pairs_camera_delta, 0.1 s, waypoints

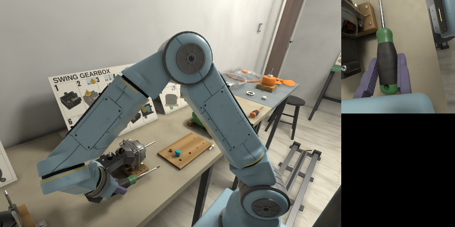R -136 210 535, 39 50 77, 70 39 -60, 32. Base. Camera 509, 7 -88 -47

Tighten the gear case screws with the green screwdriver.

position x=-4 y=+29 z=+17 rotation rx=+2.1 ry=+2.0 rz=-1.6 grip=-32 | base forward=+0 left=+0 turn_left=+0.0
